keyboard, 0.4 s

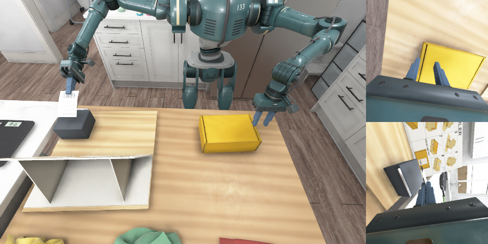R -473 491 564, 4 35 -93, 0 -94 -35, 0. L 312 519 429, -5 99 -14, -100 -6 -6, 35. Base. Camera 660, 1 77 64, 100 -2 0

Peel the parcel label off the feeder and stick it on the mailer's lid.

R> d58 r3 s30 L> d2 w1
